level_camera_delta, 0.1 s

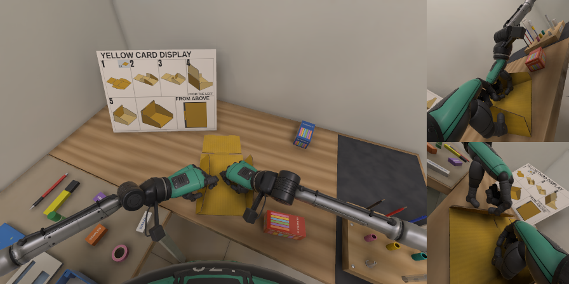R 57 576 282, -13 98 15, -72 -20 67, 0, tips 17 38 106, 19 56 108, 6 43 74, -10 40 66, -22 39 60. L -17 534 246, 42 88 21, -79 47 -40, 17, tips 16 -22 109, 18 -63 108, 6 -43 74, -10 -40 66, -21 -39 59. Base. Head 0 49. Camera 575, 0 78 63, 100 0 0

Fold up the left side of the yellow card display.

R500512499500500500503t502494505i500500500m500500500r500500499l501500500 L486478505500500500509t500509499i499491500m500500500r500500500l500500499 B500500500
